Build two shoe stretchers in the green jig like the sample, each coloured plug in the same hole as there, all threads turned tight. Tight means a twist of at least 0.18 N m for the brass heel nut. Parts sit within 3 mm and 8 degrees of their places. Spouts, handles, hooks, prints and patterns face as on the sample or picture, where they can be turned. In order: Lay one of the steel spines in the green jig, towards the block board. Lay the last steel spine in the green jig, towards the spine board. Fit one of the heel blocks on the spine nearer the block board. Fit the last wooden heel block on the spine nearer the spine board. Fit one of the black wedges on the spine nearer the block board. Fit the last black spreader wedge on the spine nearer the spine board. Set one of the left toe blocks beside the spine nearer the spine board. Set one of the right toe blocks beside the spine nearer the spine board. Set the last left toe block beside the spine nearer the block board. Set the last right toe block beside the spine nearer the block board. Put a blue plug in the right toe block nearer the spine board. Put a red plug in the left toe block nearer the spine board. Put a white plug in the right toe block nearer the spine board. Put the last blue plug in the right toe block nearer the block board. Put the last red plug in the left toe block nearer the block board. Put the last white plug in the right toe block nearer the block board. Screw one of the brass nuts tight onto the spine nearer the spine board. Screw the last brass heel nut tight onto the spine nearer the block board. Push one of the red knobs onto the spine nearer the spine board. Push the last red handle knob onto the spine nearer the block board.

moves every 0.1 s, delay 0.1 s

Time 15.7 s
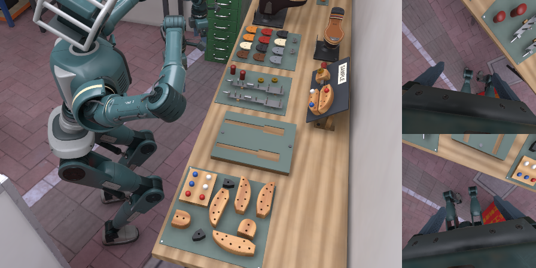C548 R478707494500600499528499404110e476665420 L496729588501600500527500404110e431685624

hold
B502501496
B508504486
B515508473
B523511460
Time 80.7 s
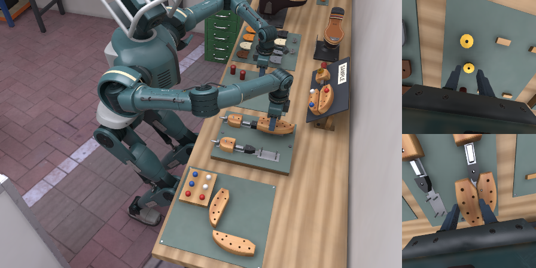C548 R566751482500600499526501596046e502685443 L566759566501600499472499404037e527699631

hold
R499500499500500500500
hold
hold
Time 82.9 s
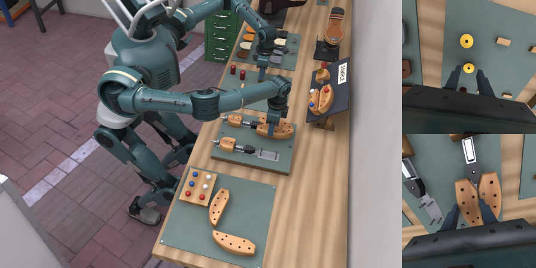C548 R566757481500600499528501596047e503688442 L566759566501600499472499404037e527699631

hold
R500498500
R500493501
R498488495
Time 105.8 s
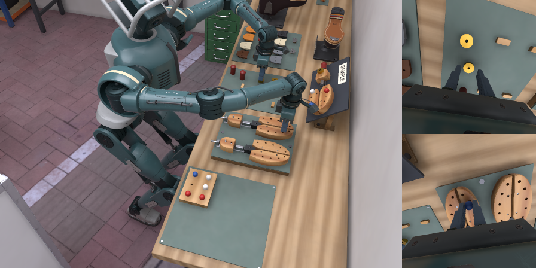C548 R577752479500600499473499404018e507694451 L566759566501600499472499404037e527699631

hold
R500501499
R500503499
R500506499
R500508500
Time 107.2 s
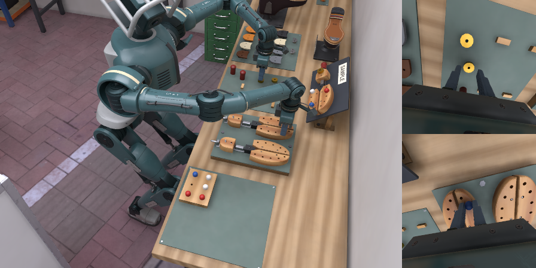C548 R577757478500600499473500404018e507697451 L566759566501600499472499404037e527699631

hold
R500500500500500500510
R500500500500500500508
hold
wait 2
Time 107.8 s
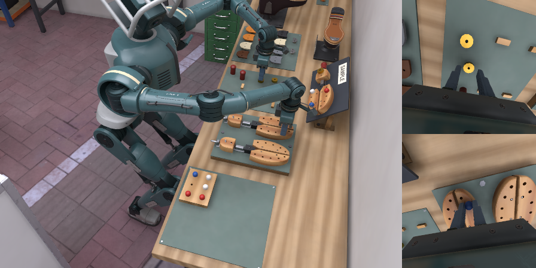C548 R577757478500600499473499404019e507697451 L566759566501600499472499404037e527699631

hold
R500499500
R500492500
R498483499
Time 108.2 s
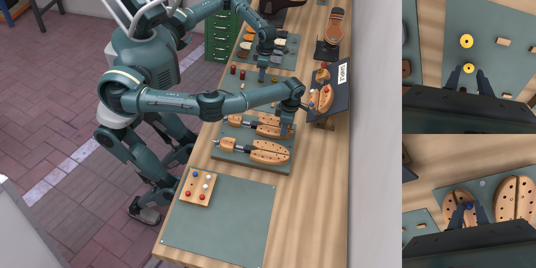C548 R577756478500600499473499404026e507697451 L566759566501600499472499404037e527699631

R489479491
R478480481
R466485470e475481451
R457490462
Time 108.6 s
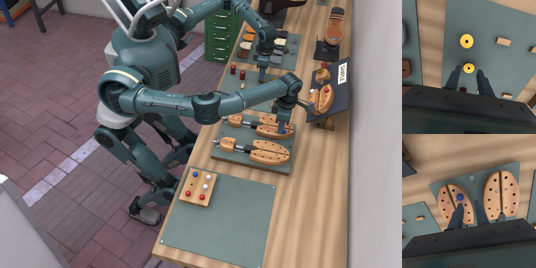C548 R568747470500600499473499404026e501689437 L566759566501600499472499404037e527699631

R452495459500499501500
R450498458
R450499458
R451500457
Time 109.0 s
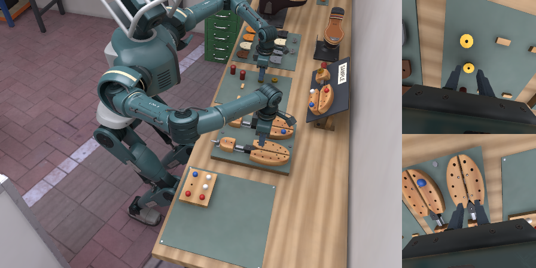C548 R550746455500600499473499404026e488686419 L566759566501600499472499404037e527699631

R451501457e450500465
R450501458e447502469
R450501458e444506473
R450503457e443509478
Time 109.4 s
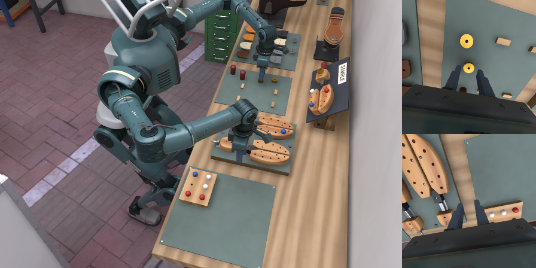C548 R527746434500600500473500404026e460688400 L566759566501600499472499404037e527699631

R451505457
R452509458
R455516461
R460523467
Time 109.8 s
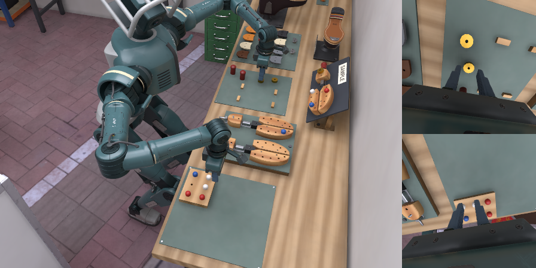C548 R509749418500600500473500404026e441692394 L566759566501600499472499404037e527699631

R474524478
R489520490
R497512497
hold
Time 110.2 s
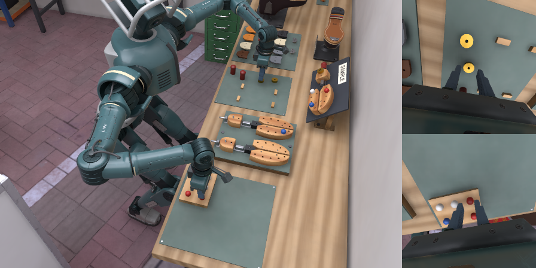C548 R500758410499600500474500404026e427699393 L566759566501600499472499404037e527699631

hold
hold
R501500500500500500503
hold
R500502500
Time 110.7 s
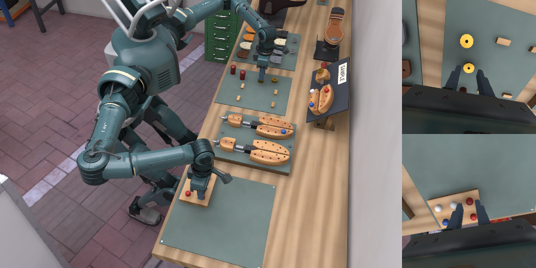C548 R500758410499600500474500404029e427699393 L566759566501600499472499404037e527699631

R500505500
R500509500
R500513500
R500513500
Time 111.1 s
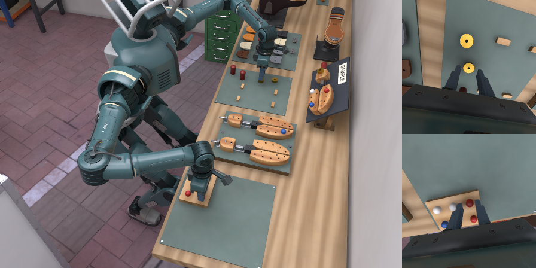C548 R500762410499600500474500404029e427700393 L566759566501600499472499404037e527699631

hold
hold
hold
R500500500500501500471
hold
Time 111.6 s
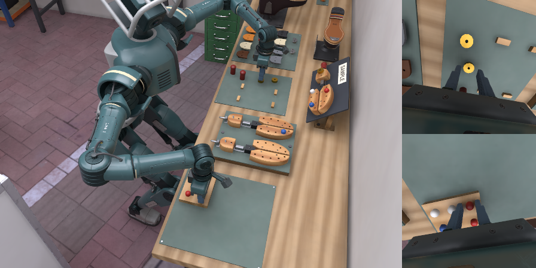C548 R500763410499600500474500404029e427700393 L566759566501600499472499404037e527699631

R500500500500500500500
R500500501
hold
hold
R500495501
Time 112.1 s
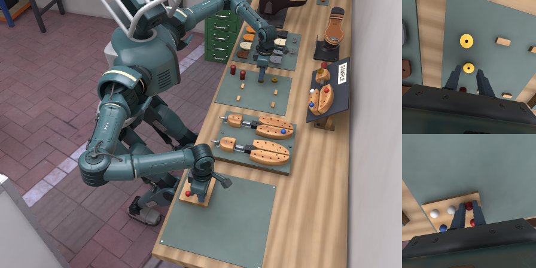C548 R500763409499600500473499404018e427700393 L566759566501600499472499404037e527699631

R500487501
R505476507
R514466517e516486500
R524466529e531480501
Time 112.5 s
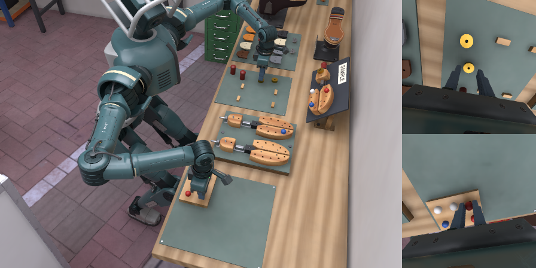C548 R501758411499600500473500404018e428699393 L566759566501600499472499404037e527699631

R534475541
R540486549
R542492551
R542496552e557485518
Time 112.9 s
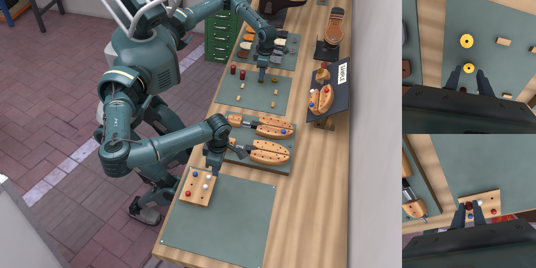C548 R516747430499600499473499404018e453689397 L566759566501600499472500404037e527699631

R542499552e557487524
R542500552e556491529
R543500553e554493534
R543500552
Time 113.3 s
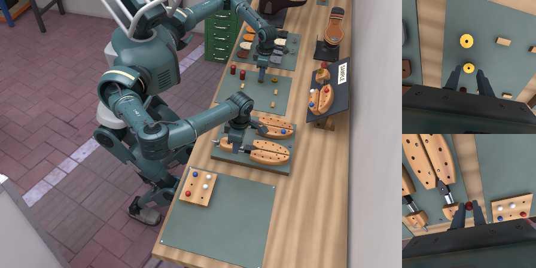C548 R531746450499600499473499404018e471685406 L566759566501600499472500404037e527699631

R543500551
R542501551
R542502551
R542505550
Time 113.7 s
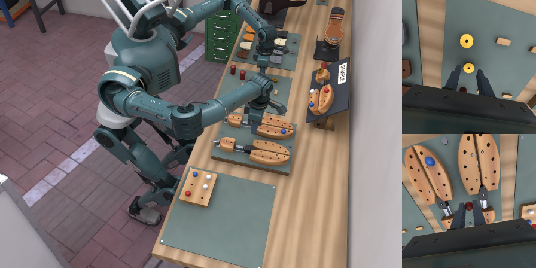C548 R549746473499600499473499404018e492685425 L566759566501600499472500404037e527699631

R541508548
R533512538
R521514524
R511511510
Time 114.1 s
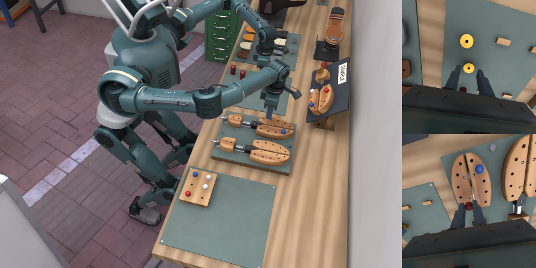C548 R566750495499600499473499404018e506691452 L566759566501600499472499404037e527699631

R504506502
hold
hold
hold
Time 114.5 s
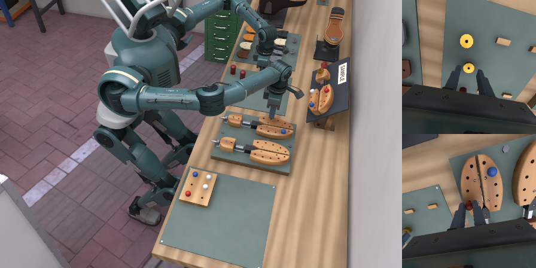C548 R567752497500600499473499404018e507692453 L566759566501600499472499404037e527699631

hold
R501501499
R501502499
R500505499
R500508500
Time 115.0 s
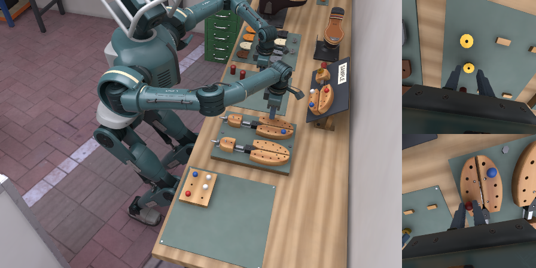C548 R568753496500600499473499404018e507692453 L566759566501600499472499404037e527699631

R500510500
R500510500
R500511500
R500512500
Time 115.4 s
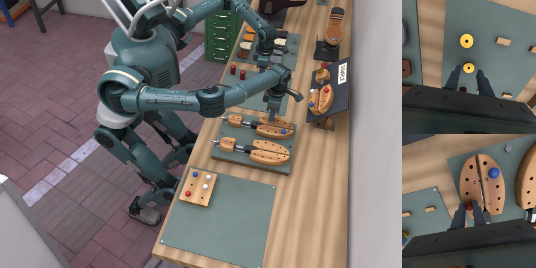C548 R568756496500600499473499404018e507694453 L566759566501600499472499404037e527699631

hold
hold
R500505499
R500501499
hold
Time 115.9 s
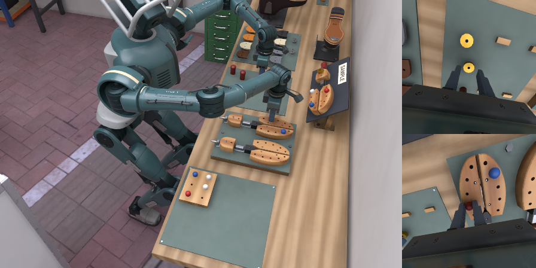C548 R568757496500600499473499404018e507694453 L566759566501600499472499404037e527699631

R500500500
hold
hold
R500500500500500500510
R500500500500500500508
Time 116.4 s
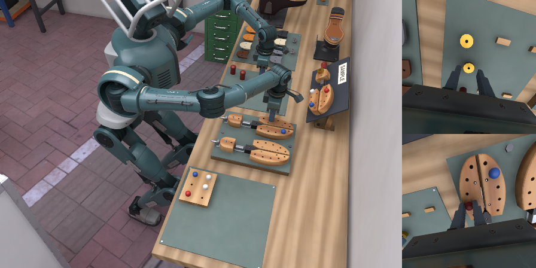C548 R568757496500600499473499404019e507694453 L566759566501600499472499404037e527699631

hold
hold
R500496500
R500487500
R495480495e496485493
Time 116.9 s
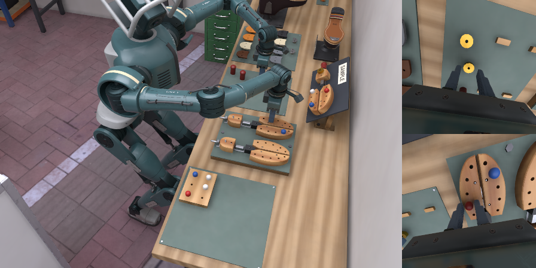C548 R568756496500600499473499404026e507694453 L566759566501600499472499404037e527699631

R487479485
R476483472
R467488461 L500500500
R461493455
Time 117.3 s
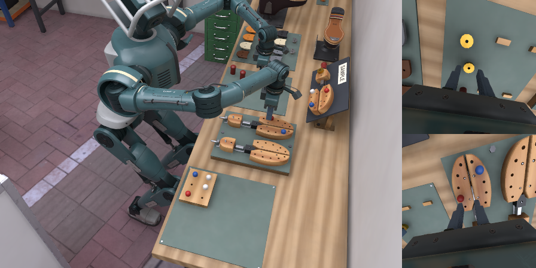C548 R562748490500600499473499404026e503688444 L566759566501600499472499404037e527699631

R458496453
R457498453e459494451
R458500453e456497455
R458500452e454501459
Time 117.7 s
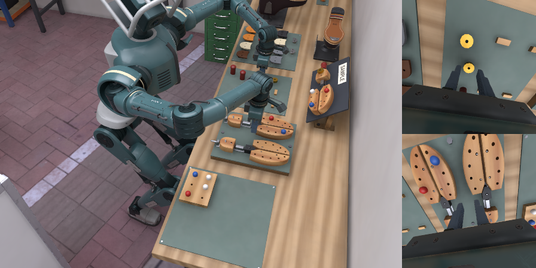C548 R543746467500600500473500404026e484684416 L566759566501600499472499404037e527699631

R458501452e451503463
R457501452e448505467
R457502452e445508471
R458504452e444510476
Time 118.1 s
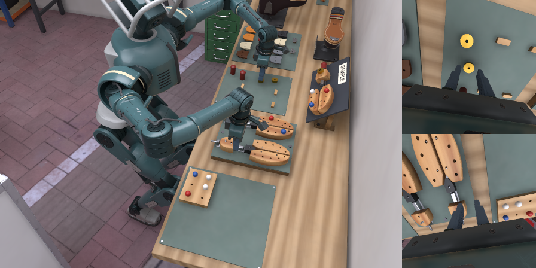C548 R528746449500600500473500404026e468685404 L566759566501600499472499404037e527699631

R458507452
R460512455
R463520459
R472524469
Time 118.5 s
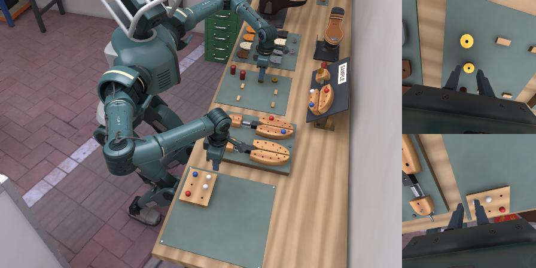C548 R510749429500600500473500404026e443692395 L566759566501600499472499404037e527699631

R485522482
R495516493
hold
R500501500
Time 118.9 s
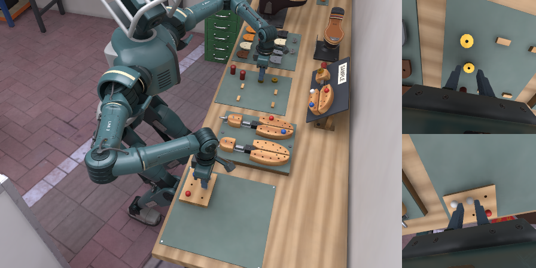C548 R503758420499600500473500404026e433697393 L566759566501600499472499404037e527699631

hold
hold
R500500500500500500503
hold
R500502500
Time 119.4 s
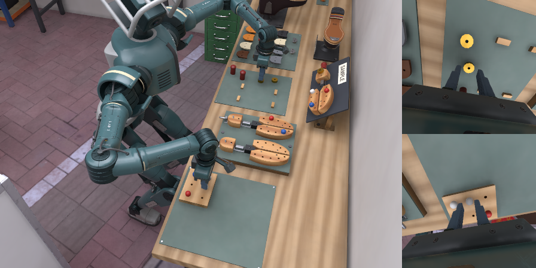C548 R503758420499600500473500404029e433697393 L566759566501600499472499404037e527699631

R500505501
R500509501
R500514500
R500513500
